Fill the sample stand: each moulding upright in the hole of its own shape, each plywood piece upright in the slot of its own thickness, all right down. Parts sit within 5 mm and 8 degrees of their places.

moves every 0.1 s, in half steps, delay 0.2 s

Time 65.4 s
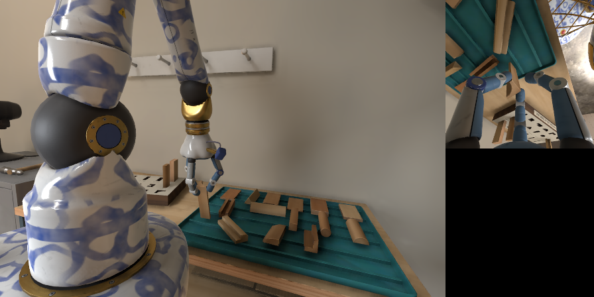C509 R481549390504599513401506484028t500476647i516509645m480512647e459426333

hold
hold
R495484504t500506498i497498499m506493497
R487466512501504502500t500508497i495497498m507492496
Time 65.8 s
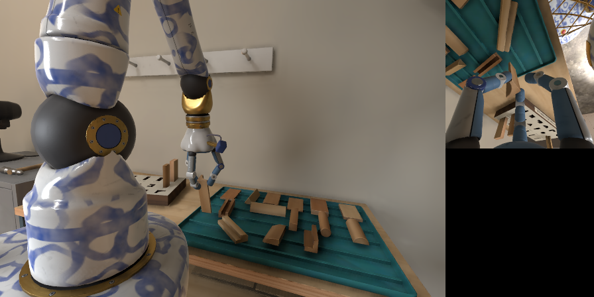C509 R482547391504599512401506484028t500476647i516509645m480512647e458425331

R467456535500520506500
R447458556498540512500m507492496
R439470568496554517500
R438482566495560519500
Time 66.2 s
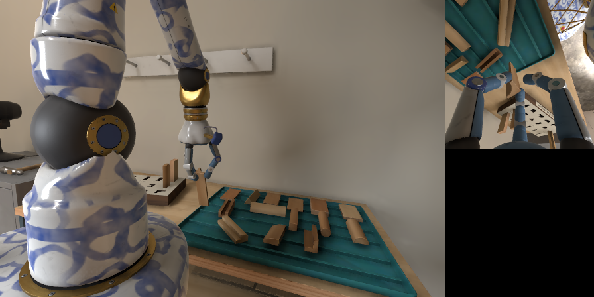C509 R478541394503599513401505490024t500477646i512507644m481512647e455425329

R441492562495564519500
R445498561493564520500
R446500558492564518500
R446502558490564517500
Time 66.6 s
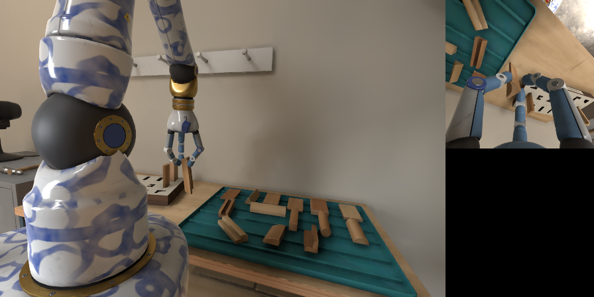C509 R463536410495600508408492538023t500477646i511507643m481512646e459427340

R442502560490564517500
R440504565490564517500
R435508569487560516500
R432512572488554513500
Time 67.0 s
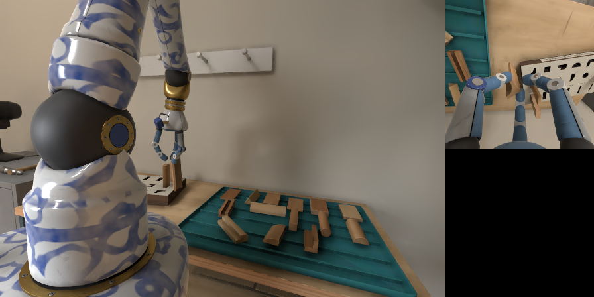C509 R453537421487599505432487572023t500477646i511507643m481512646e460430349

R444518559492534507500
R462520539
R483512517
R496504506503500501500
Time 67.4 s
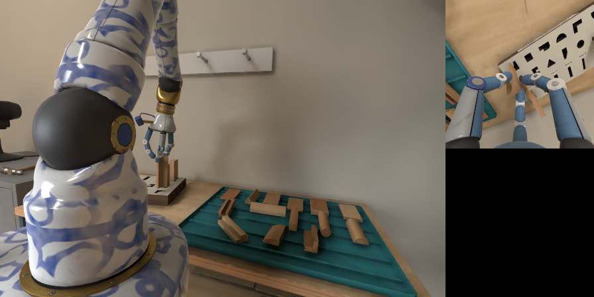C509 R439539435480598503464490593023t500477646i511507643m481512646e459437363

Rm506491497
hold
hold
hold
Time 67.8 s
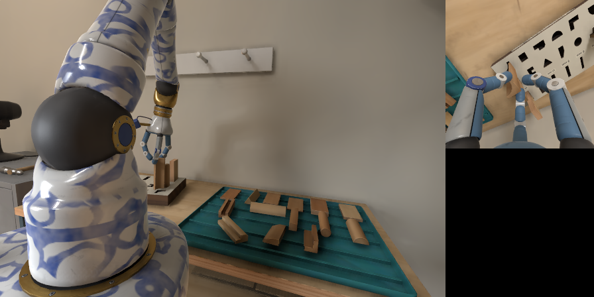C509 R437541437480598503465489593023t500477646i511507643m481512647e458438366

R502498499
hold
hold
hold
R501500497
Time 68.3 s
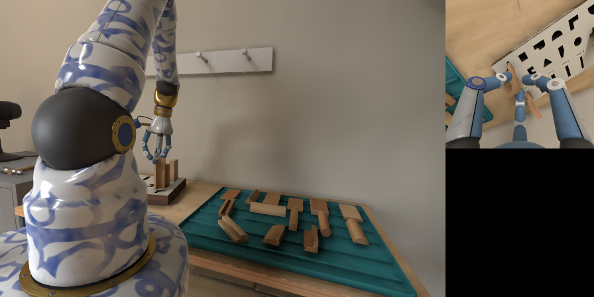C509 R437541437480598504465489593023t500477646i511507643m481512647e458438365

R501502497500502500500
R502506499501502497500
R502508499
R500508500
R500508500
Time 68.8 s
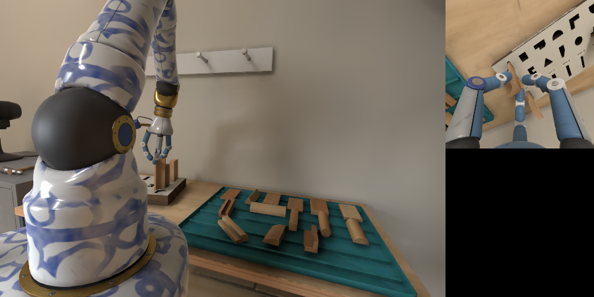C509 R437542437481598504465489593023t500477646i511507643m481512647e458438365

R500506500e493502503
R500506500
R500508500
R502510499m505490496
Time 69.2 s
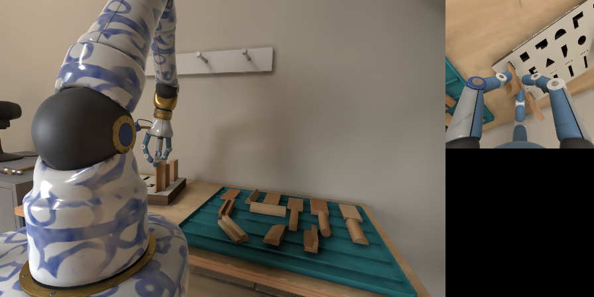C509 R438543437481598504465489593023t500477646i511507643m481512647e457438366

R500510500
R500510500
R500510500
R500510500
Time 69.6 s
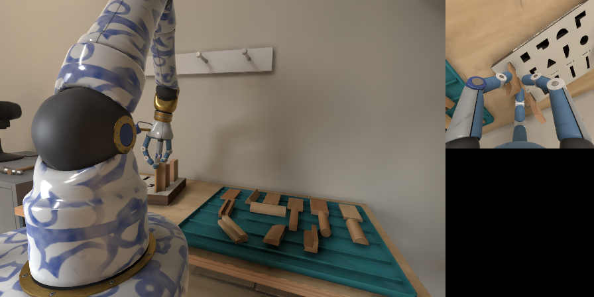C509 R437546437481598504465489593024t500477646i511507643m480511647e457439367

R499510498
R499510498
R500510500
R500510500
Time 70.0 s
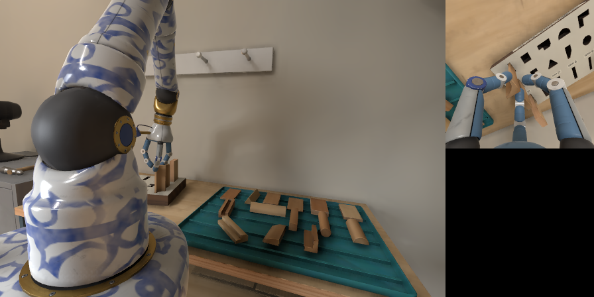C509 R437548437481598504465489593024t500477646i511507643m480511647e457440368

R500508500
hold
R502502499
hold
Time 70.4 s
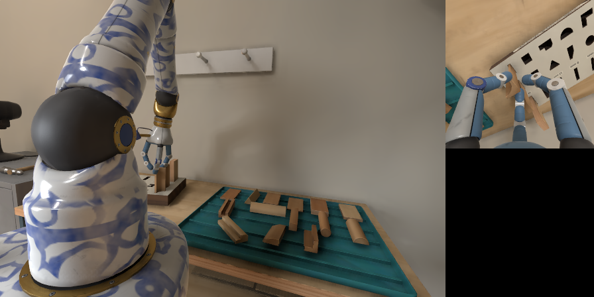C509 R437550437481598504465489593023t500477646i511507643m480511647e457441369

R500500500
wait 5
Rt500506498m506493497
Rt500503499m503496499
Rt500499500m499500500
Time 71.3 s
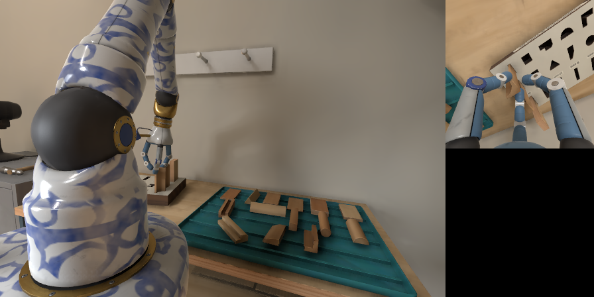C509 R437550437481598504465489593023t500477646i511507643m480511646e457441369

Ri501501500m499500500
Rt500498500i502501500m498500500
Rt500498500i503502500m498501500
Rt500497500i503502501m497501500
hold
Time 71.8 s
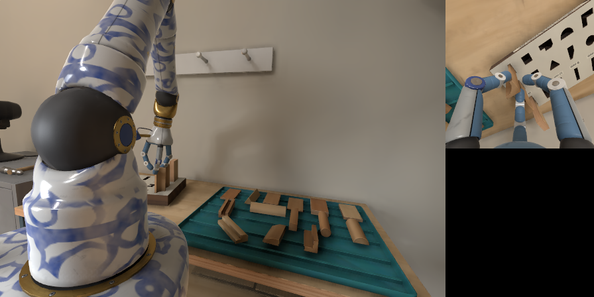C509 R437550437481598504465489593027t500474646i512507643m479513647e457441369

Rt500499500i506503502
Rt500501500i507504502
R502498499t500501500i507504502
R506482498i505503502
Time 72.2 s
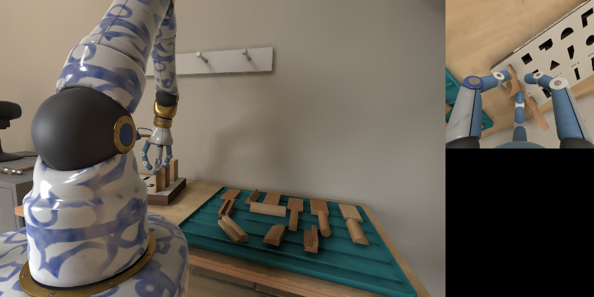C509 R437550437481598504465489593033t500472647i516510645m476514647e457441369

R511458496t500499500i504502501
R541442490502500499500
R576442480505498496500
R605462473508494493500
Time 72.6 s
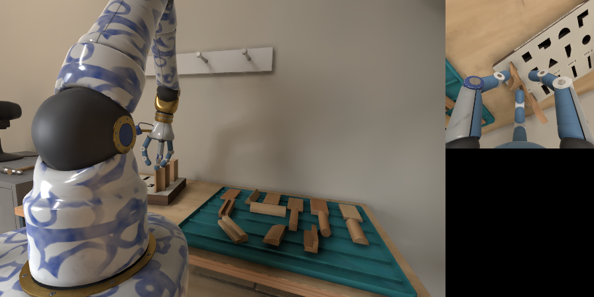C509 R439544436481598505465489593038t500473646i523513647m476514647e458439366

R617486470510492492500
R622506471509492490500
R624516470509494490500
R623522468510492487500
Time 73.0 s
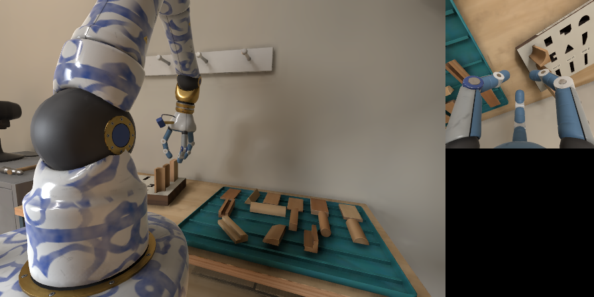C509 R462538431485598510461485591039t500472647i524514647m476514647e462434357

R621524469512492487500
R621524469512492487500
R621524469512492487500
R622524471513490484500
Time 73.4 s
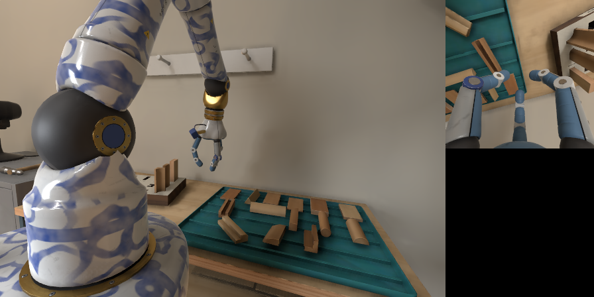C509 R491543424493598518453481586039t500472647i524514647m476514647e471433351

R621526469513490484500
R621526469511492485500
R623524468511492485500
R622524471511492485500
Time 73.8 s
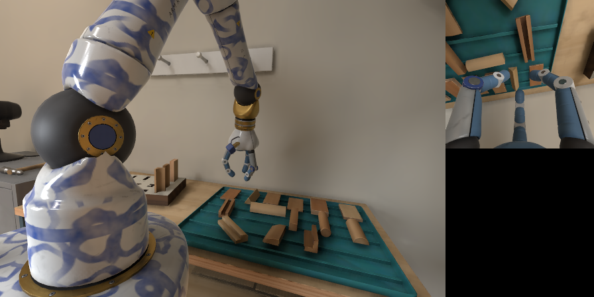C509 R514548418501597526446478581039t500472647i524514647m476514647e479435350

R622524471509492486500
R621524469510494487500
R621526469508494488500
R619526470508494488500
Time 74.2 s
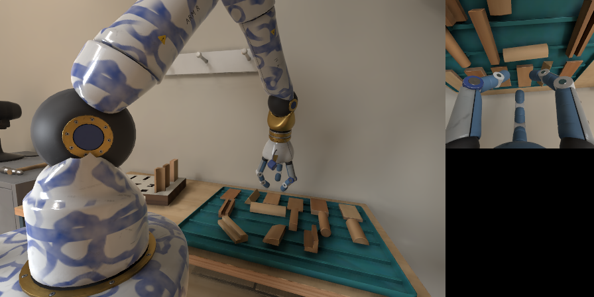C509 R541553412508594533439478576039t500472647i524514647m476514647e492440346

R616528473507496491500
R594528477504498494500
R565526485
R534516493501500497500
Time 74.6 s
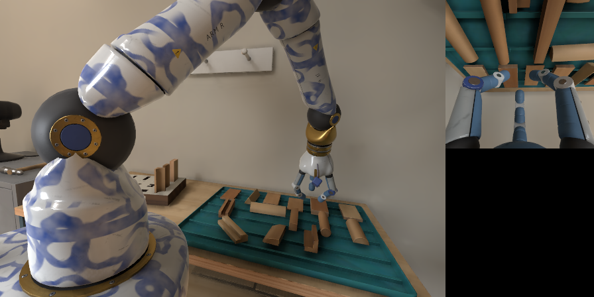C509 R568560405513591538435479573039t500472647i524514647m476514647e511452340

hold
hold
R498500501
hold
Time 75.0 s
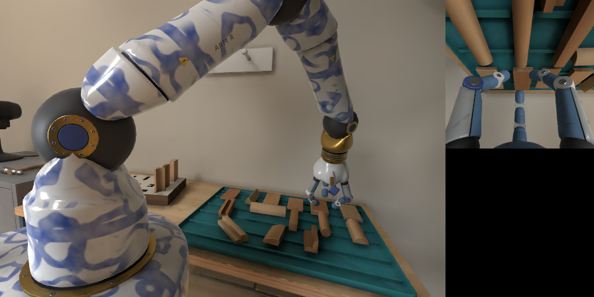C509 R572562404514591539434479572039t500472647i524514647m476514647e514455339

hold
hold
R498500501
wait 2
R496512501
R496524501
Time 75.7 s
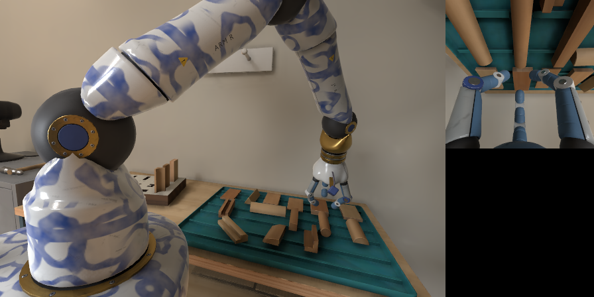C509 R572562404514591539434479572039t500472647i524514647m476514647e513455340

R496536501
R498538501
R499534498
R500524500t500503500i498499500m503498500
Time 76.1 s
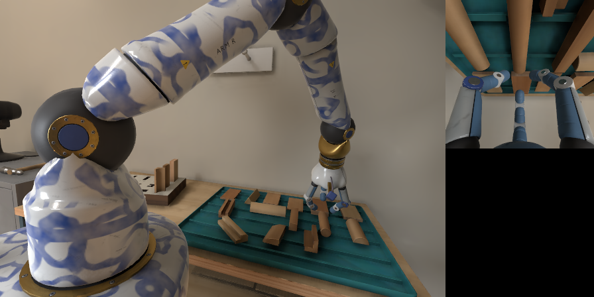C509 R572567404514591539434479572039t500472647i524514647m476514647e515457340

R500514500t500505500i496498500m505497500
R500506500
Rt500505500i496498500m505497500
Rt500505500i496498500
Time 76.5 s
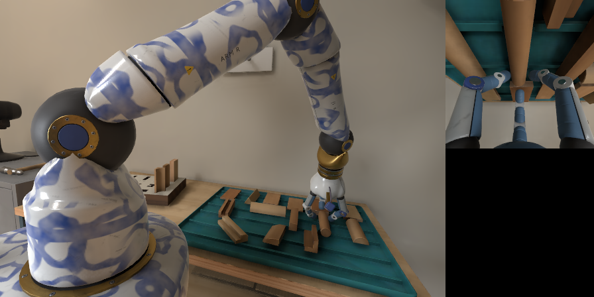C509 R571572404514591539434479572035t500474647i523513647m478513647e517460341

Rt500503499i496498499m504497498
Rm504498498
Rt500503499i496497498m504498498
hold
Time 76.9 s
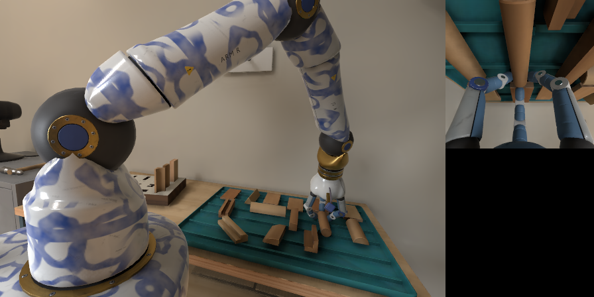C509 R571573404514591539434479572025t500479647i519512647m484509646e517460341

R500498500
R500486500i497496499
R500472500496500501500
R501460502481500507500
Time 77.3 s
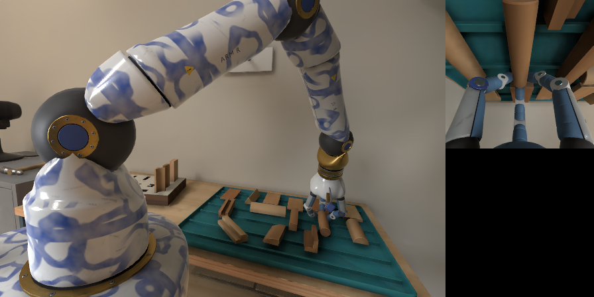C509 R571572404514591539434479572023t500479647i518512646m486508645e517460341

R499456503468500513500
R497460499460500514500
R497466493457500515500
R497472486457500515500
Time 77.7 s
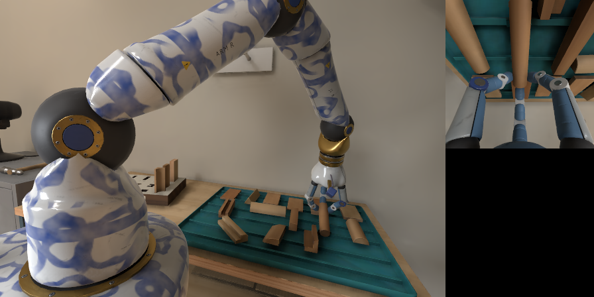C509 R571565404509596528435485574022t500479647i518511647m487508645e513457347

R493476483457500515500
R492476480456500513500
R491476478458500513500
R490468476464500512500
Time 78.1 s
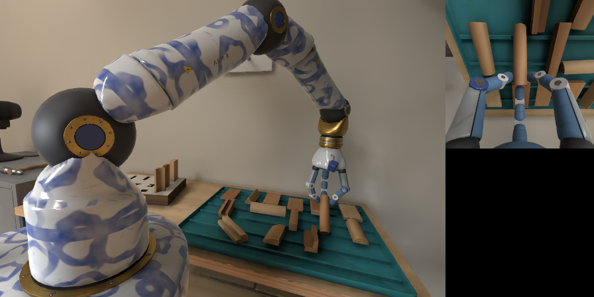C509 R570559401499600498436500577022t500479647i518511647m487508645e511463359

R493460477474500510500
R495460483485500506500
R496466491
R499480496
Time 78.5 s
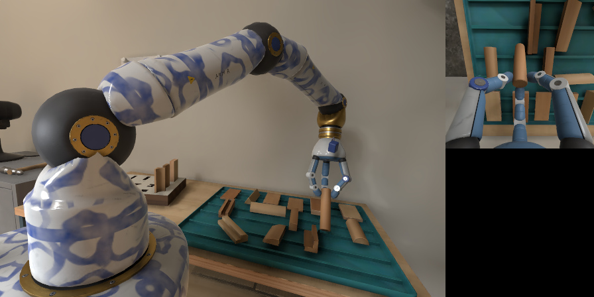C509 R568552395490596474435514575022t500479647i518511647m487508645e511470365

hold
hold
hold
R487488505t500505498i496494497m502499499
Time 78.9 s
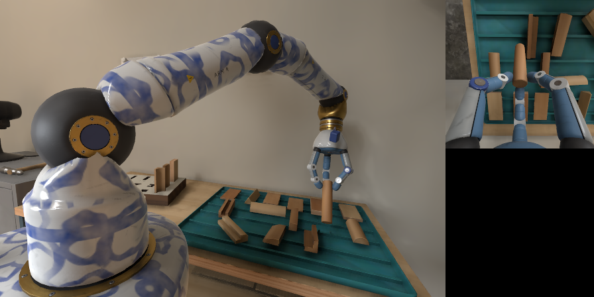C509 R568547394490595471435515574022t500479647i518511647m487508645e511469365

R468474513t500507497i494493496m505497498
R436466523503496501500i493492496e456448503
R408464533505494502500t500507497e440432500
R388466538508492503500
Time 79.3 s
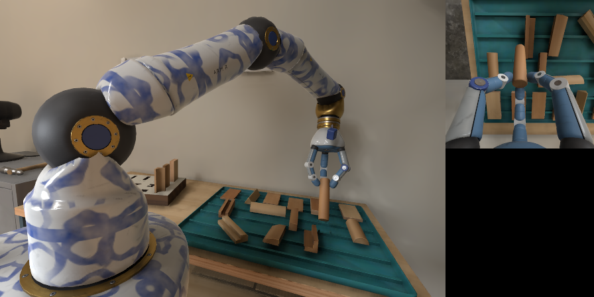C509 R565545395490595471435515574021t500479647i518511646m488507644e509466365

R381470541510488504500
R379474542511486506500
R377474543511486506500
R377476543513486506500
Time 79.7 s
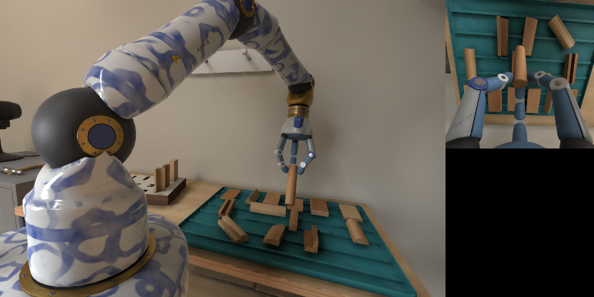C509 R540538404490597477429509570019t500480646i517511646m490506643e492448363

R379476542513486506500
R379476542516484507500
R379478542516482507500
R377478543517482504500
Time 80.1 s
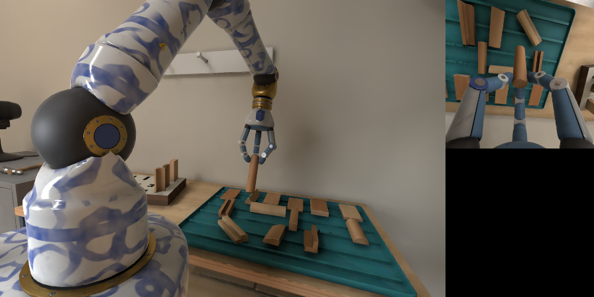C509 R517533412489598484423502563019t500480646i517511646m490506643e482441360

R379478542517482504500i495491497
R379476542517482504500
R381476541517482504500
R379478542519482503500
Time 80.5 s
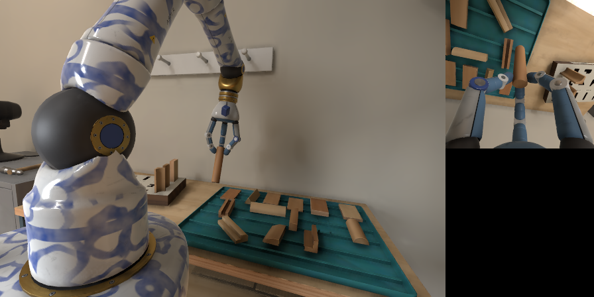C509 R491529422488599494415493552019t500480646i517511646m490506643e472435355

R379478542519480503500
R381478541518480501500
R381478541518482501500
R379478542517482500500
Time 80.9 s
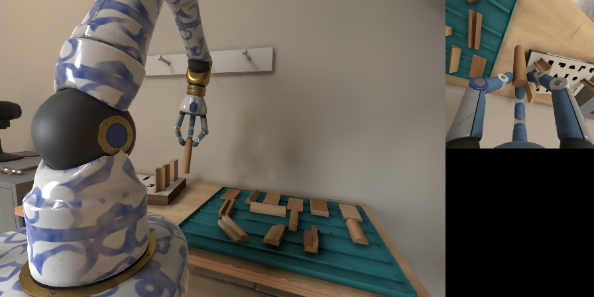C509 R465524431487599505409486538019t500480646i518510647m491506643e464432353

R379478542517482500500
R379478542515484500500
R381478541515484500500
R379478542515484500500
